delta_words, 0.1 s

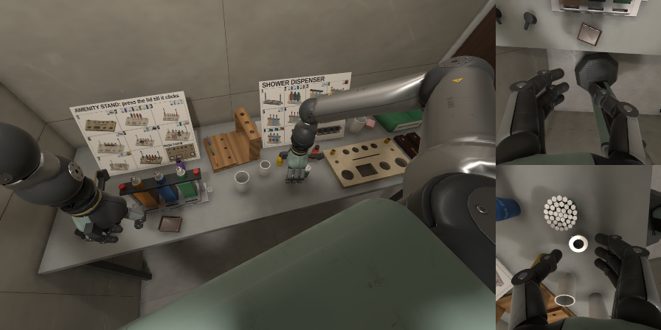R 183 686 440, 0 100 -1, 1 -1 -100, 51, tips 0 -35 145, 23 33 147, 0 34 146, -23 34 147. L -301 489 152, -1 100 0, 97 1 22, 30, tips 0 25 145, 23 -30 147, 0 -22 147, -23 -30 146. Base. Head -26 55. Camera 741, 0 82 57, 100 0 0

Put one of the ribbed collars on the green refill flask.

R left 1 open 1t500500500i500499500m500501500r500499500 L right 0 open 1t500500500i500500500m500499500r500500500 B500500500
